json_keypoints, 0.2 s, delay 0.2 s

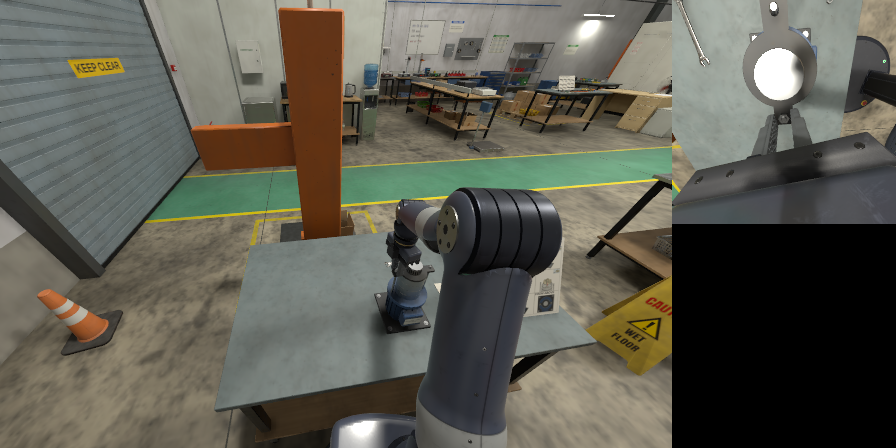R 527 -3 1017, 0 0 -100, -91 -42 0, 21. Base. Camera 27 160 1580, 79 6 -61, 8 -100 0
{"arm": {"points": [527.0, -2.5, 1137.3, 545.5, 6.2, 1017.2, 508.2, -11.3, 1017.3]}, "base": [0.0, 0.0, 0.000]}

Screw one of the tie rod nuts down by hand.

{"arm": {"points": [527.5, -1.6, 1137.2, 542.5, 11.9, 1017.1, 511.9, -15.5, 1017.3]}, "base": [0.0, 0.1, 0.000]}
